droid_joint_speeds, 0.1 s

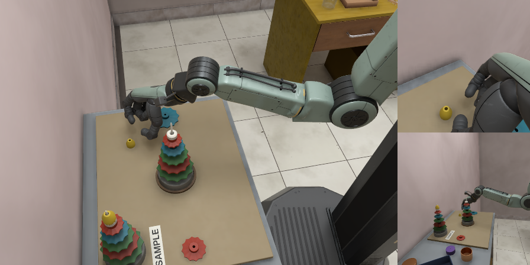R joints 6 6 99 -9 -62 52, 670 -54 55, 33 30 -90, 67 -74 -1, 20, tips 22 29 129, 23 84 130, 8 53 89, -13 48 80. Torso joints 757. Camera 519 529 782, -1 -62 -79, -100 2 0

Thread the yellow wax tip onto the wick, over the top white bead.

[-0.09, 0.07, -0.22, -0.08, 0.12, 0.12, 0.82, 0.000, 0.000, 0.000, 0.000, 0.000, 0.000, 0.000, 0.000, 0.000, 0.000, 0.000, 0.000, 0.000]
